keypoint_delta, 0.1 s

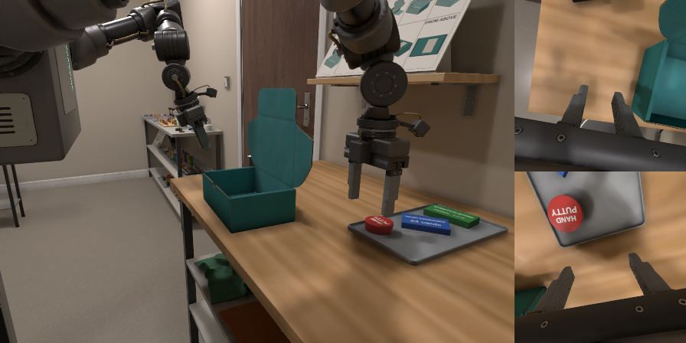R 210 200 546, 0 100 1, 39 1 -92, 78. L -156 162 919, 31 94 14, 40 0 -91, 35. Base. Camera 297, 0 26 97, 100 0 0

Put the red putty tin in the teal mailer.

R535514544500501498500500499 L500500500 B500500500
